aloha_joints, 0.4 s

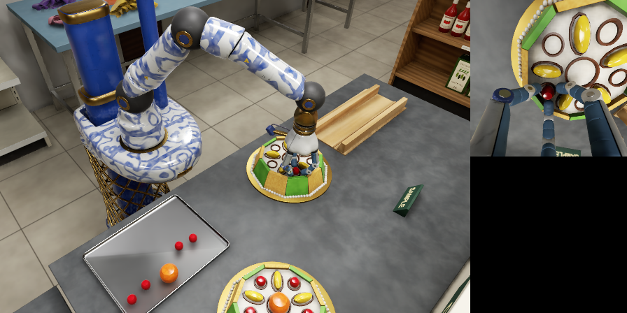R joints -18 35 13 87 -9 59 -50, 518 236 921, 0 -1 -100, 10 99 -1, 28, tips 0 -22 146, 19 11 147, -19 11 146. Torso joints 495. Base. Camera 940 -403 1675, -53 49 -69, 68 74 1
[-0.316, 0.619, 0.235, 1.514, -0.163, 1.035, -0.874, 0.20, 0.000, -0.022, 0.146, 0.019, 0.011, 0.147, -0.019, 0.011, 0.146, 0.495, 0.000, 0.000, 0.000]

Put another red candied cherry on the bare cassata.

[-0.289, 0.563, 0.239, 1.514, -0.149, 1.089, -0.896, 0.23, 0.000, -0.024, 0.146, 0.020, 0.012, 0.147, -0.021, 0.012, 0.147, 0.495, 0.000, 0.000, 0.000]
